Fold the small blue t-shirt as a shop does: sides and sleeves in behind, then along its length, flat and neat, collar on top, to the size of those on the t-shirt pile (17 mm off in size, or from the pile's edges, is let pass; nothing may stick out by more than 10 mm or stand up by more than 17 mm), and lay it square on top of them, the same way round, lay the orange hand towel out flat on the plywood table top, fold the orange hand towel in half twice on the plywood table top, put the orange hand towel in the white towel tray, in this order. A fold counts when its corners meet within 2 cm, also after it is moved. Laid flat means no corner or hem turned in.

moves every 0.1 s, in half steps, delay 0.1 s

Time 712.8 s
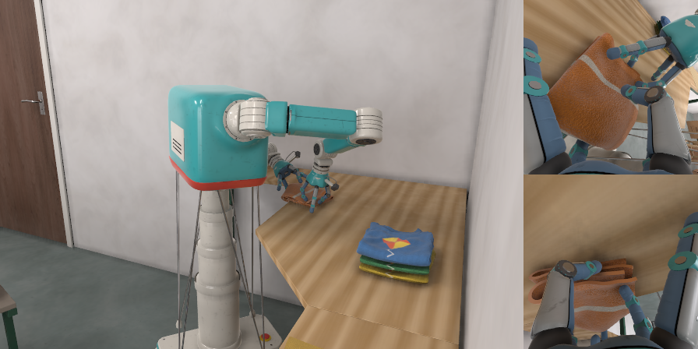C516 R548637627485596523403481515032t500477622i596500609m500523622r404500609e575555551 L536631653556550434532413462040t500526624i596500608m500473623r407500611e454596739

Rt500506499i493500505m500492498r506500505
Rt500498503i495500504m500503504r505500504
Rt500497503m500505504r506500504
Rt500498502i497500502m500505504r505500503
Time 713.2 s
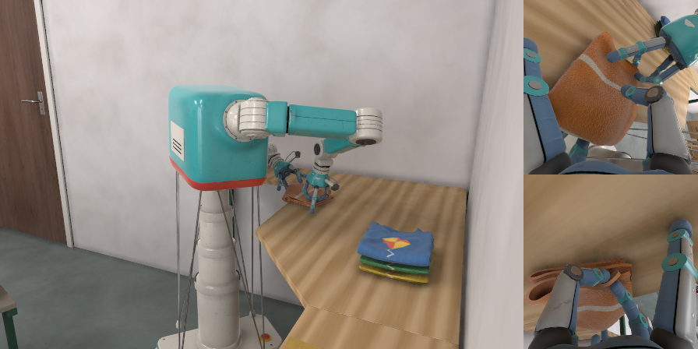C516 R549637627485596523403481515007t500488619i587500616m500509617r411500615e575555551 L536631653556550434532413462040t500526624i596500608m500473623r407500611e454596739

Rt500500502i501500500m500503503r502500501
Ri503500498m500502503r501500501
Rt500500501i504500497m500502502r499500499
Rt500500501i504500497m500502502r498500498
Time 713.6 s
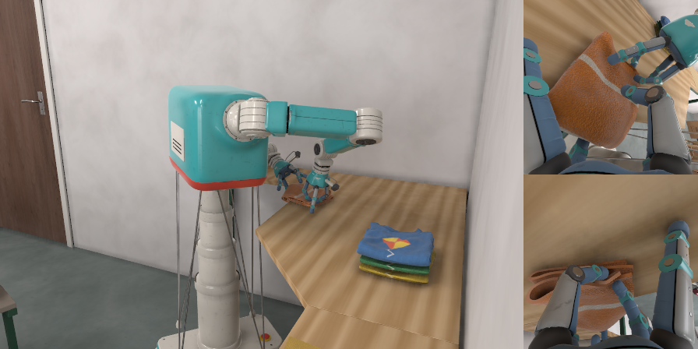C516 R549637627485596523403481515011t500487622i587500616m500512620r415500617e575555551 L536631653556550434532413462040t500526624i596500608m500473623r407500611e454596739

Rr496500497
R500496500t500498501m500504502r495500497
R502496498i503500497r493500495
R506498498500502500500t500489501i503500497m500512502r493500494
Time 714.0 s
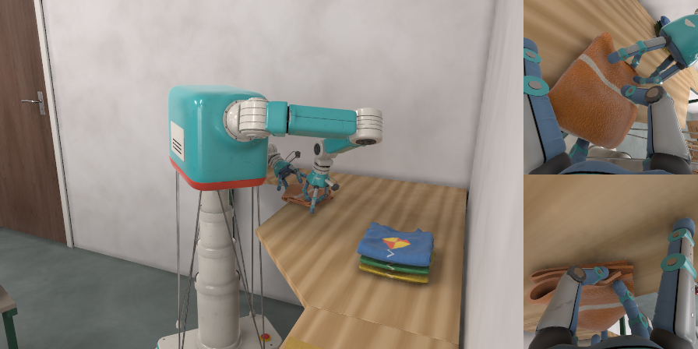C516 R549636627485596523403481515014t500486623i590500614m500513622r410500614e575555551 L536631653556550434532413462040t500526624i596500608m500473623r407500611e454596739

R506498498500502498500i503500497m500509501r494500495
R506496498500502498500t500491500m500512501
R506494496498502498500t500497500m500508501
R506494496498504498500t500493500m500513500
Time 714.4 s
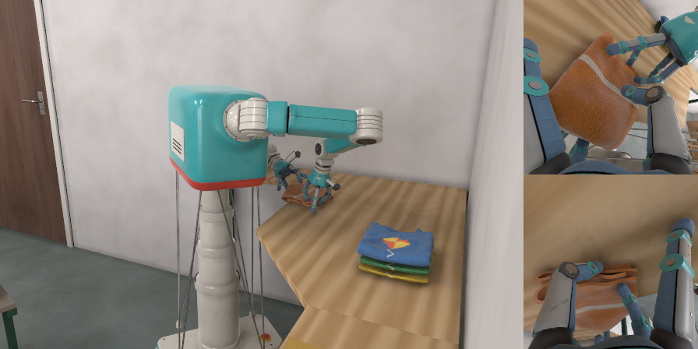C516 R550636626486596523403481517032t500476623i590500614m500522623r404500609e575554551 L536631654556550434532413462040t500526624i596500608m500473623r407500611e454596739

R504494494m500512500
R504492494500502500500m500505500
R502492494500504500500m500500501
R502490494m500497500
